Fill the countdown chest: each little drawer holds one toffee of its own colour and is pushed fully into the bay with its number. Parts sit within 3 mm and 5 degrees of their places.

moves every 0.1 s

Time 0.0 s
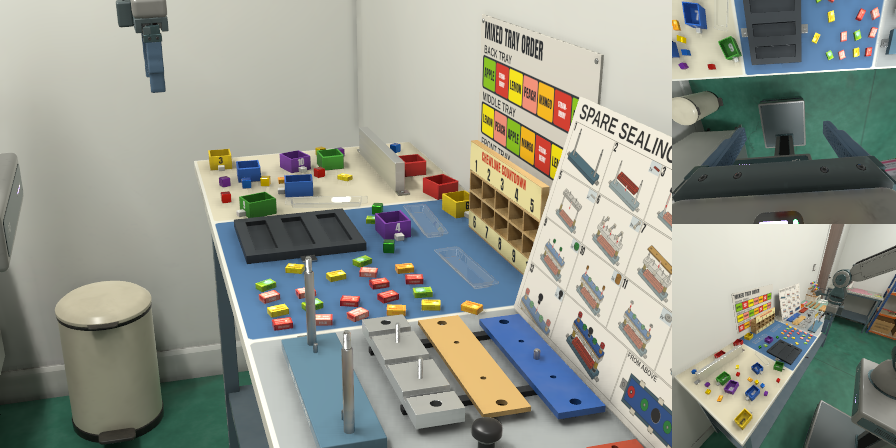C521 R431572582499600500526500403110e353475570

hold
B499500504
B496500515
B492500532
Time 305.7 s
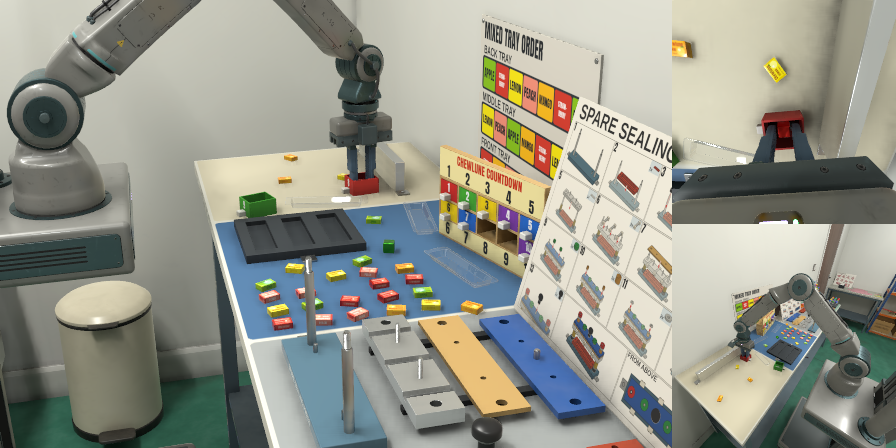C521 R509639659500600500594500535022e455525618

R498481499500507499500
R496481498501516498500
R494490497501525497500
R492497497502532497500
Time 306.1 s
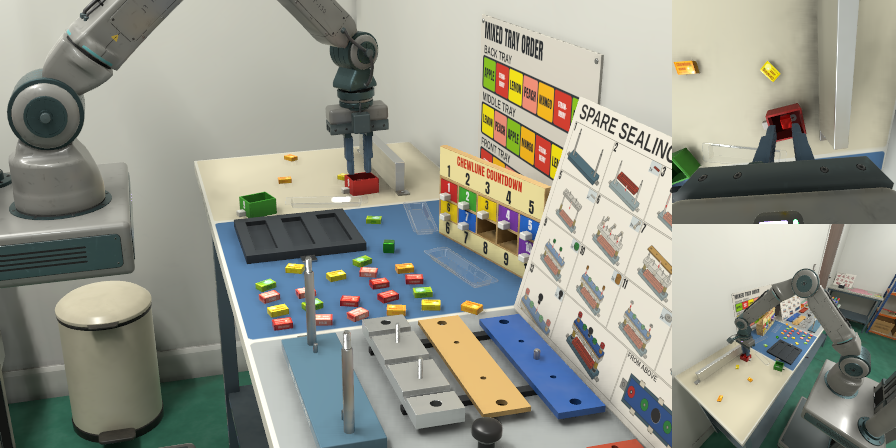C521 R508633658503600501599497515022e450519619

R491498498503535496517
R491498497504536496500
R491498497505536496506
R491499497505536497500
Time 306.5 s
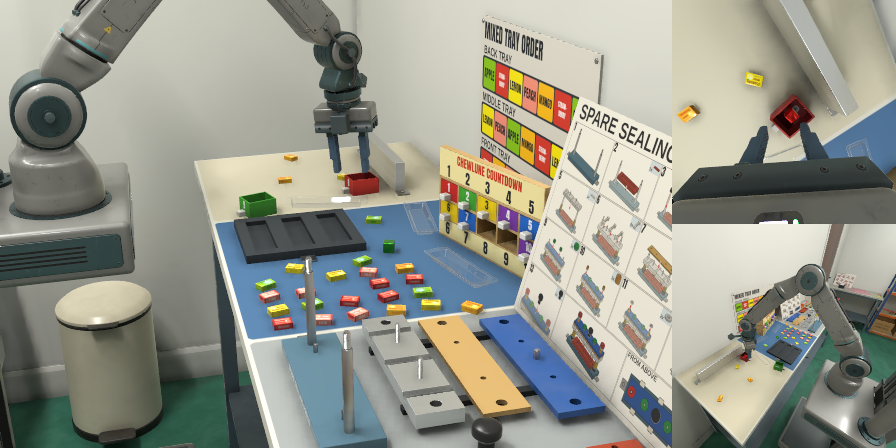C521 R504633657509599503593492464045e443514622

R491499497506536497505
R491498497506535497500
R491498496507534498504
R492498497507531498500
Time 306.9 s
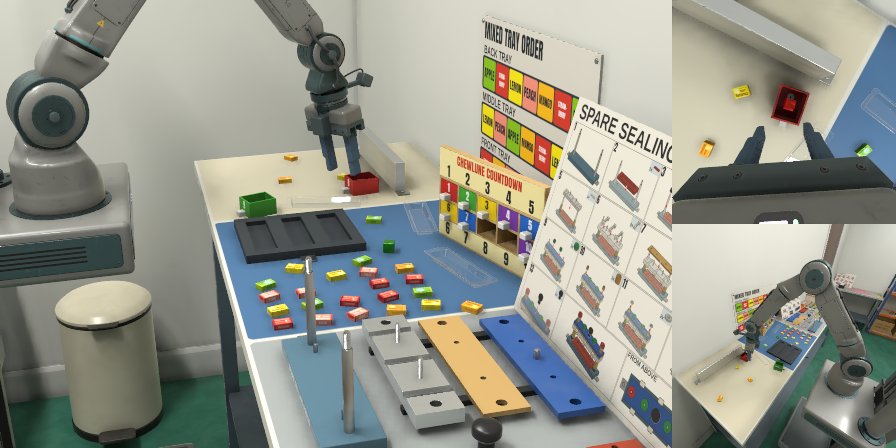C521 R500632656515599506564495423054e437511625

R493499497506527498500
R495499498504520499500
R497500499503514499500
R499500499
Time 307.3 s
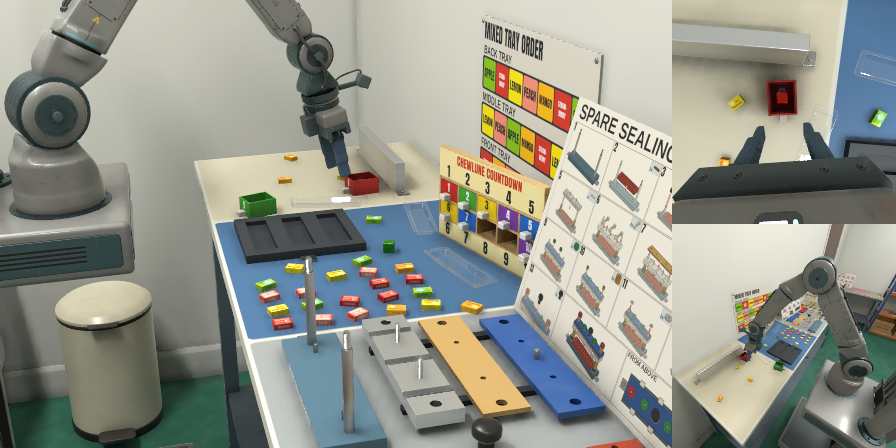C521 R498632655520598507537500407054e433509627

R499500500500502500503
hold
hold
hold
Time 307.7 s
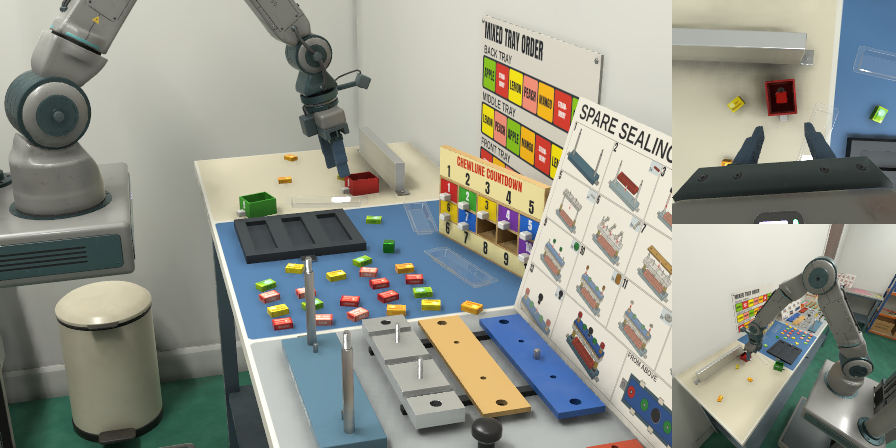C521 R498632655520598507535500406057e433509628

hold
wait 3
R502513500500500500468
R504526501
R505529502
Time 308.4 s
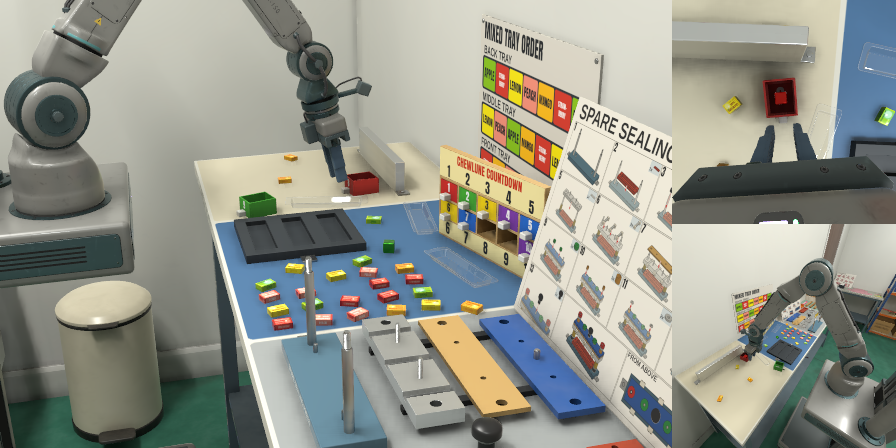C521 R498635655520598507535500406026e436512629

R505521502
R502510501
hold
R500500500
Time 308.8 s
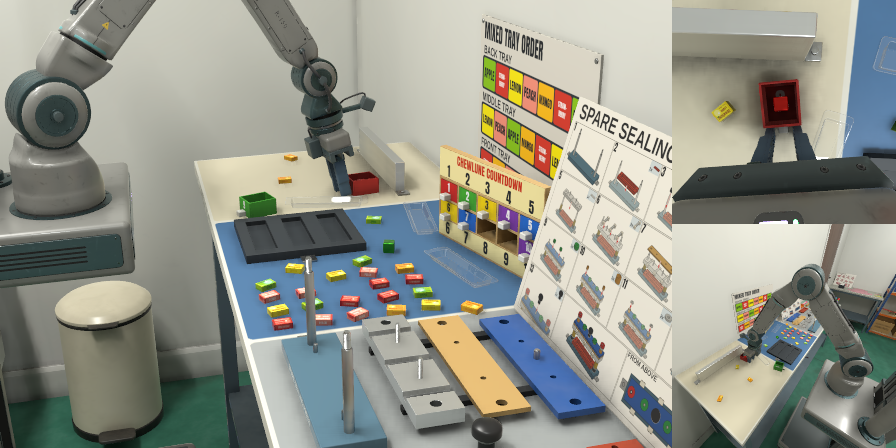C521 R500643656520598507535500406025e440515631

R500500500500499500494
hold
hold
hold
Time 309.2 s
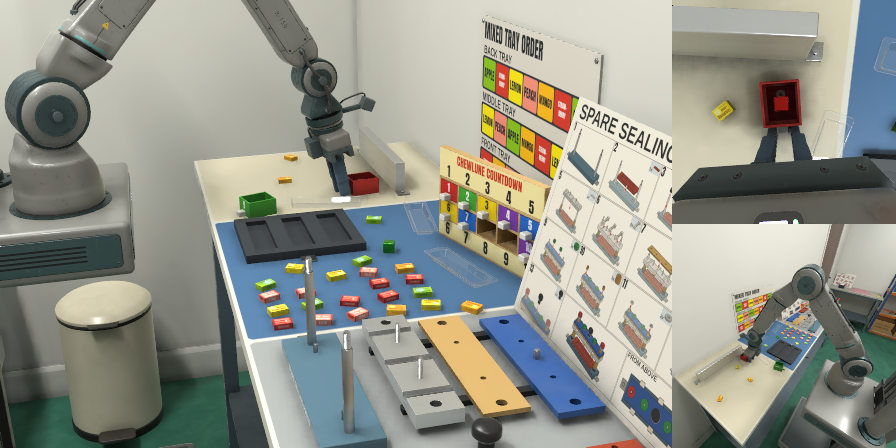C521 R500643656519598507536500407019e440515631

R500499500500501500497
hold
R500500500500500500497
hold
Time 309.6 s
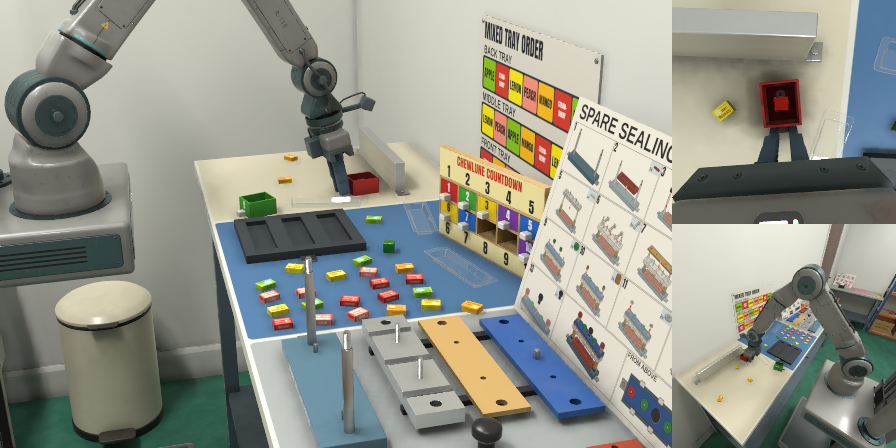C521 R500642656519598507535500407014e440515631

R500500499500500500493
hold
hold
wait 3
R500494500
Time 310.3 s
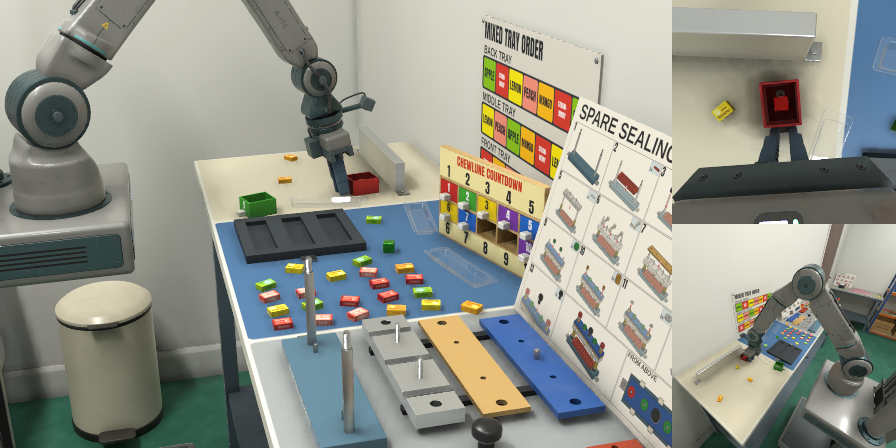C521 R500642656519598507535500406013e440515631

R500487500
R500480498
R501476495
R505474485500499500500
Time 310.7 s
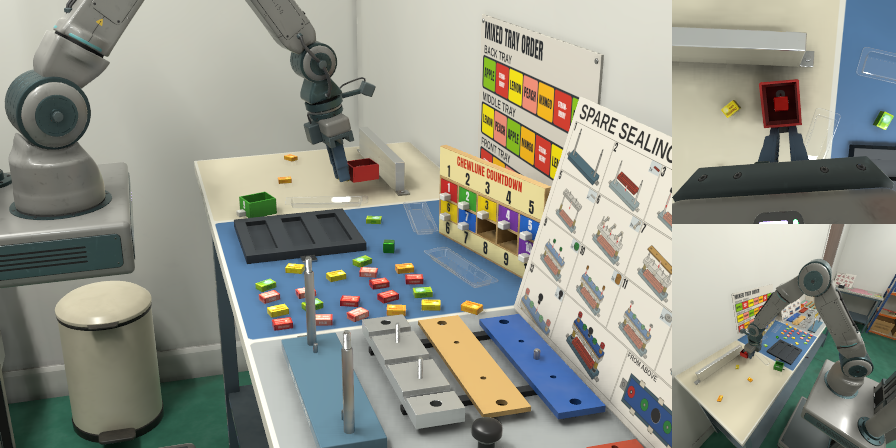C521 R500634654520598507536500407013e436511629

R506475474
R500480460500499500500
R493485451500499500500
R489491446
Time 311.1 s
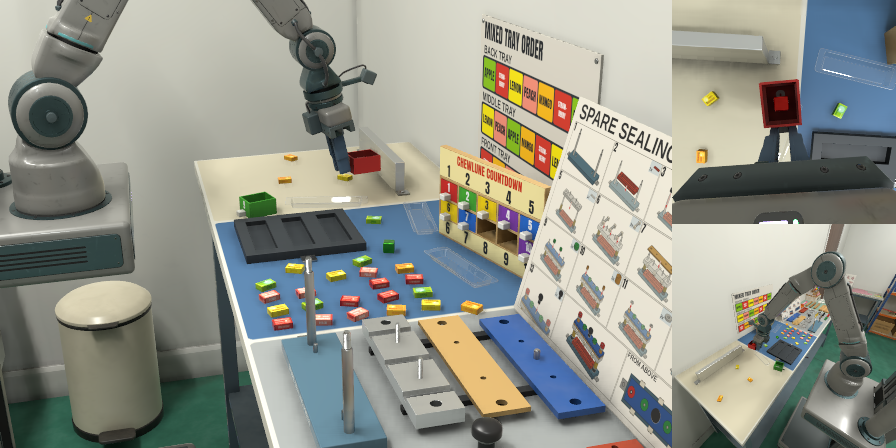C521 R500627640520598507537500407013e432505618

R491497446500499500500
R497500450500498500500
R503500455500498500500
R508500459500498500500
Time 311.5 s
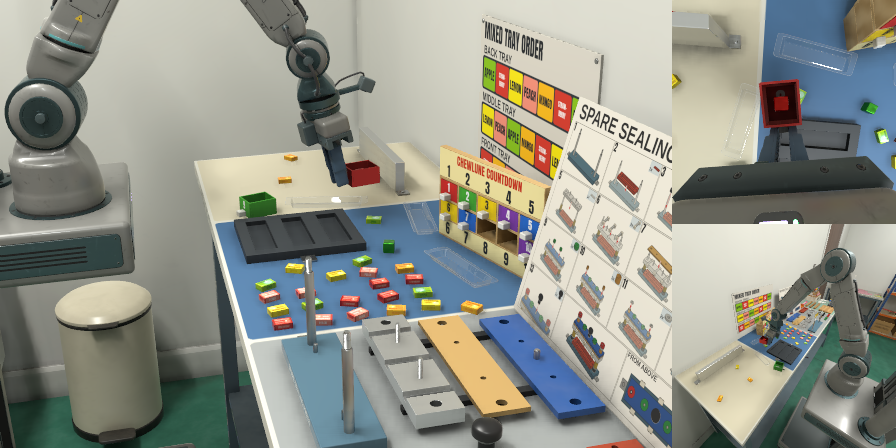C521 R500626617520598508539500408013e431502605

R510501461500498500500
R511500462500498500500e507503482
R511500463500498500500
R511500464500498500500
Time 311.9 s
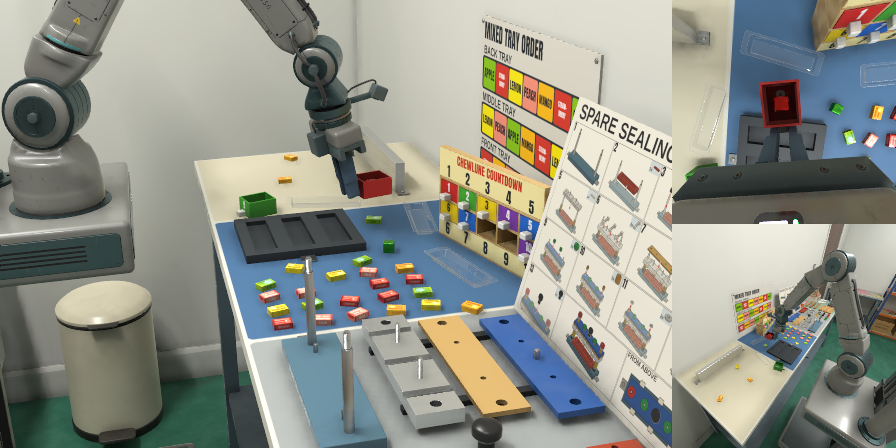C521 R504626602519598509542500409013e433503597

R511500463500498500500
R512499463
R514499464500498499500
R516499465
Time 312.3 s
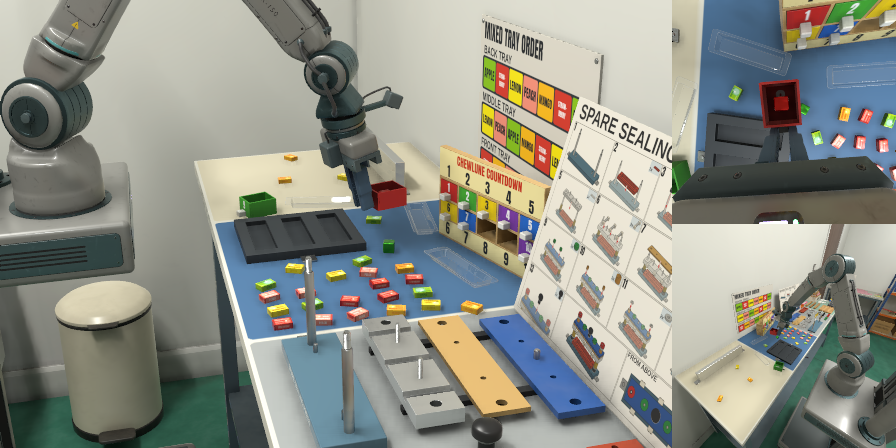C521 R510626587520598510545500411013e436506588

R517498466499499500500
R518498467499499500500
R520497469
R522497470500499500500
